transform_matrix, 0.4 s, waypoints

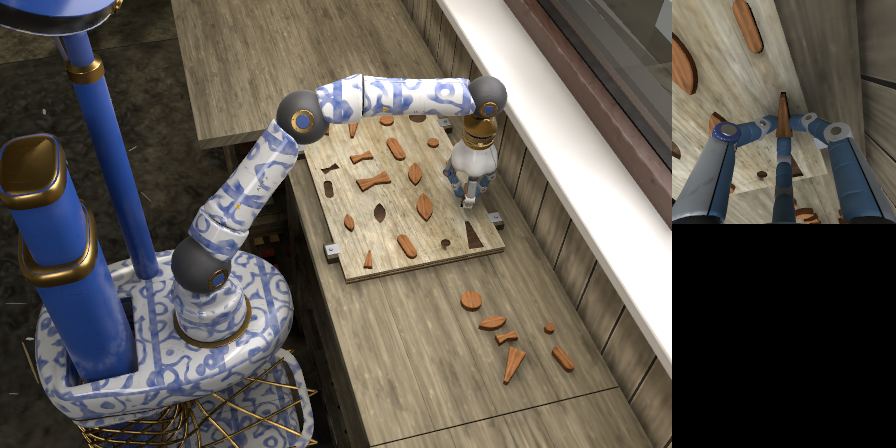R 605 36 842, 0 0 -100, 63 -77 0, 16, tips 0 -16 146, 14 7 146, -15 8 146. Base. Camera 90 -921 1943, 16 64 -75, 97 -25 0
matrix: 0.774 0.633 -0.004 0.605 0.633 -0.774 0.002 0.036 -0.002 -0.004 -1.000 0.842; gripper: 0.016; thumb: 0.000 -0.016 0.146; index: 0.014 0.007 0.146; middle: -0.015 0.008 0.146
base: 0.000 0.000 0.000

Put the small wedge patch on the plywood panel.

matrix: 0.791 0.612 -0.004 0.604 0.612 -0.791 0.002 0.035 -0.002 -0.004 -1.000 0.832; gripper: 0.001; thumb: 0.000 -0.012 0.145; index: 0.008 0.003 0.143; middle: -0.011 0.007 0.145
